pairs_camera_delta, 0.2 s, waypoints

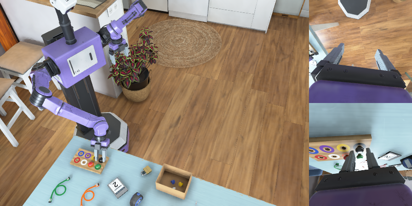R -309 318 1536, -5 95 31, 98 10 -16, 34. L -213 -279 1660, 5 67 74, 70 -55 45, 94. Base. Camera 1375, -5 -67 -74

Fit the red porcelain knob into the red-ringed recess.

R: position x=-16 y=-16 z=-28 rotation rx=+0.1 ry=+0.0 rz=+0.0 | L: position x=+0 y=+0 z=+0 | base forward=+0 left=+0 turn_left=+0.0
